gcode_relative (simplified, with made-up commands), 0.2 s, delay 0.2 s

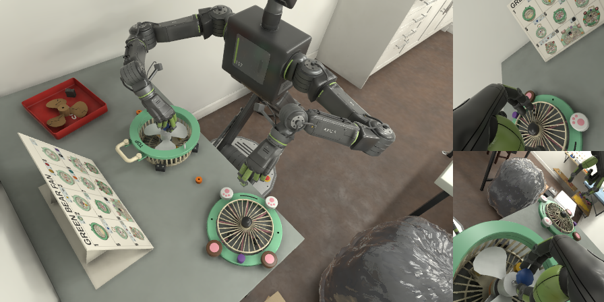R 470 -63 125, -1 -1 -100, -21 98 -1, 20, tips 15 30 124, 24 64 125, 6 65 125, -10 43 56, -22 42 51. L 440 316 198, 0 0 -100, -100 0 0, 57, tips 15 -11 124, 24 -82 125, 6 -83 125, -10 -40 66, -21 -40 59. Base. Camera 921 536 962, -50 -35 -79, -68 72 12

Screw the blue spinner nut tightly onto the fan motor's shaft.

T1 G91 G1 X0.1 Y-1.6 Z-6.7 A0.0 B0.0 C0.0 S4.5
